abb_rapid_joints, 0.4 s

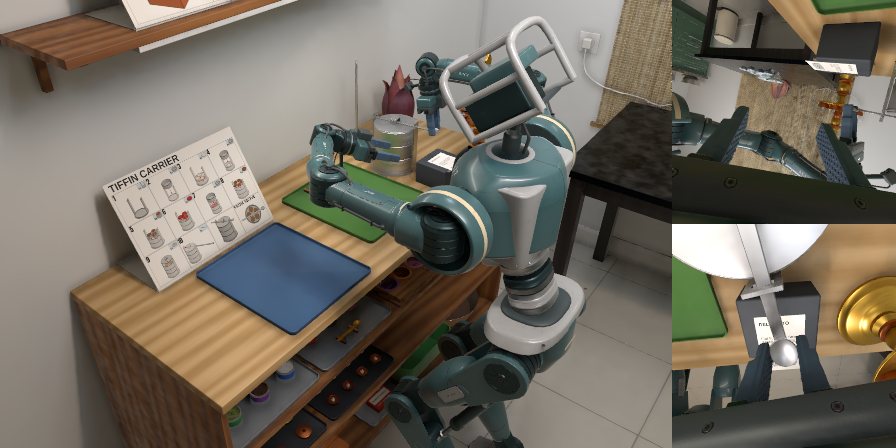R joints 103 62 -98 81 -82 105 12, 463 -419 169, -18 -2 -98, 13 -99 0, 26. L joints 89 1 -97 52 -15 75 90, 448 -161 207, -56 -75 -34, 80 -60 -1, 71. Torso joints 327. Base. Camera -445 1133 1050, 53 -62 -57, -77 -64 -3
T_ROB_R: MoveAbsJ [103.1,61.7,-97.9,80.9,-82.4,104.6,11.7], vmax, fine, tool0;
T_ROB_R: g_MoveTo 25.7;
T_ROB_L: MoveAbsJ [89.3,0.8,-96.9,51.5,-15.4,75.1,89.5], vmax, fine, tool0;
T_ROB_L: g_MoveTo 70.6;
Set_torso [327.4];
Set_base [0.0,0.0,0.0];

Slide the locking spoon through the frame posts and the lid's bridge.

T_ROB_R: MoveAbsJ [102.0,56.3,-97.6,72.9,-82.8,104.3,8.9], vmax, fine, tool0;
T_ROB_R: g_MoveTo 21.0;
Set_base [-0.1,0.1,0.0];
